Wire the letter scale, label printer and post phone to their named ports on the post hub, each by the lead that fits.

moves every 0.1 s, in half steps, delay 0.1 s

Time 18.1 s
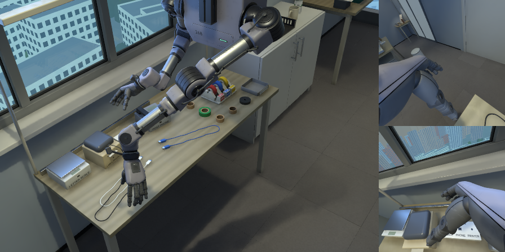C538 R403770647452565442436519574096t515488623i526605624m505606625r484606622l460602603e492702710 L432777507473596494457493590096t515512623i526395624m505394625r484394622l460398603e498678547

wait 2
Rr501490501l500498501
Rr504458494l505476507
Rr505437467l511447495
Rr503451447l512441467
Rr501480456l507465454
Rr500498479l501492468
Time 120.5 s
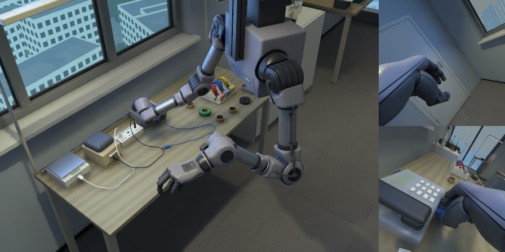C538 R444819680490597521572493569009t513537623i522561625m505561625r488543556l472540550e504742646 L477728465452586482580551532029t515475624i522431625m505431625r489460566l473462559e582746503

R487494504
R500498500
R504498497
R504498497
hold
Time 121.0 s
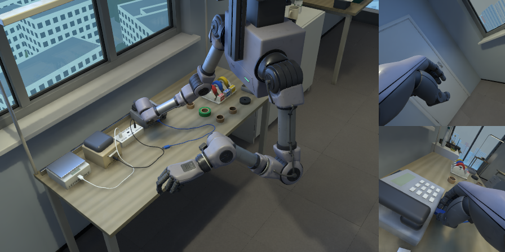C538 R445819680488597521572493569009t514537623i522561625m505560625r488543556l472540550e506743647 L476728465452586482580551532029t515475624i522431625m505431625r489460566l473462559e582746503

hold
R500500500
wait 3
Rt503528487i499486495m500486493
Rt501511496i500494498m500494498
R504498497t500499500i500501500m500500501
Rm500501500
Ri500501500
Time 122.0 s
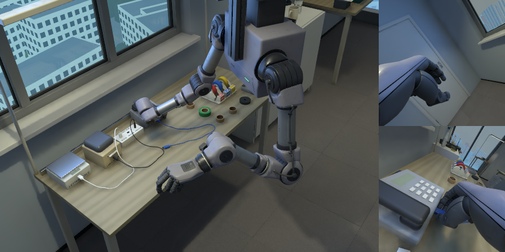C538 R445819680488597521572494570011t514535624i522562625m505561626r488543556l472540550e507743647 L476728465452586482580551532029t515475624i522431625m505431625r489460566l473462559e582746503

Rt500500499i500501500m500501499
Rt500498500i500502500m500502500
R500500500t500492500i501506500m500506500r500499502l500499502
Rt501490500i501507500m500507500r500498506l501498505
Rt501493500m500504500r500497507l501497506
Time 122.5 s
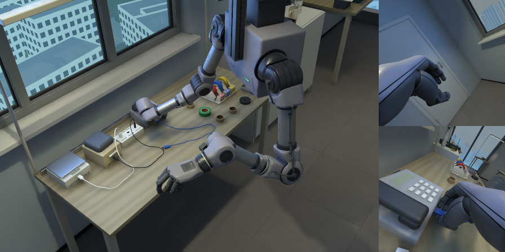C538 R445819680488597521572493570022t514529624i522567625m505566625r488542557l472539552e507743647 L476728465452586482580551532029t515475624i522431625m505431625r489460566l473462559e582746503

Rt501497501i500501500r500499506l500499505
Rr500500504l500500504
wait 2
Rl500500501
R500498500
R501494498
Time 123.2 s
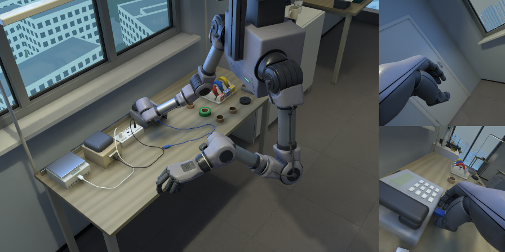C538 R445819680488597521572494570030t515524625i522569625m505569625r489541565l473538559e507743647 L476728465452586482580551532029t515475624i522431625m505431625r489460566l473462559e582746503

R504482496
R510470489500498500500t500501500r500500501
R518460478498492499500i500499500
R527456464497484501500
R534466445495466502500
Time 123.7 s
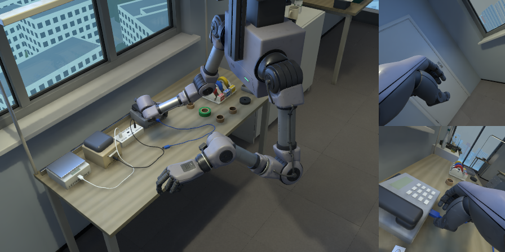C538 R447813677487597521570494571029t515525625i522569625m505569625r489541566l473538560e513745649 L476728465452586482580551532029t515475624i522431625m505431625r489460566l473462559e582746503

R538478429493448501500
R541492418493434501500
R538502414494426504500
R538510411496422503500
R539516408501420503500
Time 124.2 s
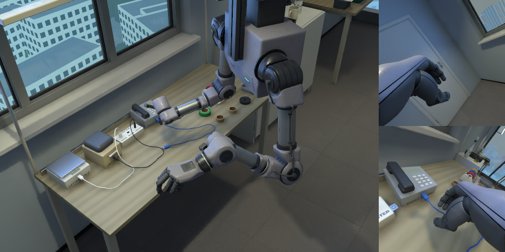C538 R456807659479598507529500596029t515525625i522569625m505569625r489541566l473538560e538748644 L476728465452586482580551532029t515475624i522431625m505431625r489460566l473462559e582746503

R538522411504424502500
R534524419505432503500
R526522435505444503500
R518518451505460503500
R510510471504476502500
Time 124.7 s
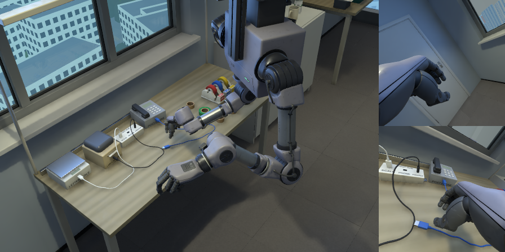C538 R465812637477597496467496594029t515525625i522569625m505569625r489541566l473538560e561745632 L477728465452586482580551532029t515475624i522431625m505431625r489460566l473462559e582746503

hold
R501502498
R500502500
Rt500502500m500499500
R492512498t500503499
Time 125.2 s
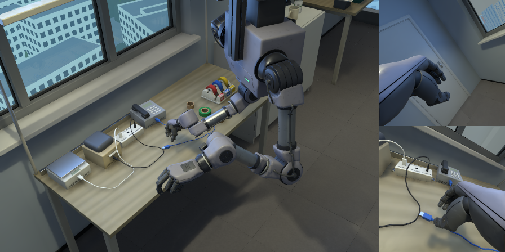C538 R466814633477597495457494590029t515525625i522569625m505569625r489541566l473538560e564744630 L476728465452586482580551532029t515475624i522431625m505431625r489460566l473462559e582746503

R485526495t501512497i500495499m500494498r500500498l500500499
R479532492t500501500i500498500m500498500r500499500l500499500
R481536493498500499500t500504499i500498500m500498499r500499500l500500499
R485536495t499495501i500501501m500501501r500500501l500500501
R488532496
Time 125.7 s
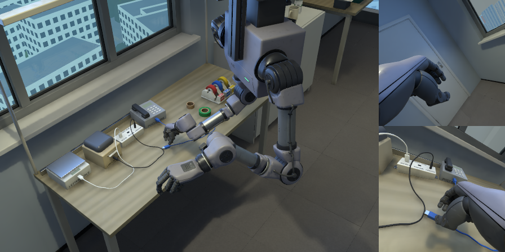C538 R463820632477597495457495590019t515531623i522566625m505565625r489540566l473537559e558746630 L476728465452586482580551532029t515475624i522431625m505431625r489460566l473462559e582746503

R495524497m500501501
R498518499
R502510501
hold
hold
